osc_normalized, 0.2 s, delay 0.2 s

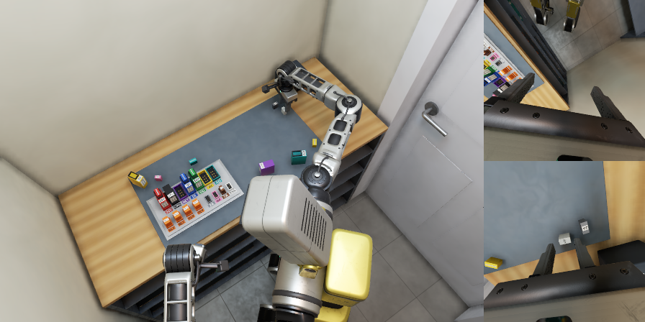R 218 -675 71, 0 0 -100, 65 -76 0, 38. L 318 126 328, 0 0 -100, 0 100 0, 110. Base. Camera 97 259 1301, 17 -45 -88, -97 -24 -6

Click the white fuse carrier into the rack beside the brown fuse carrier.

[0.000, 0.000, 0.000, 0.000, 0.000, 0.000, 0.31, 0.000, 0.000, 0.000, 0.000, 0.000, 0.000, -1.00, 0.000, 0.000, 0.000]
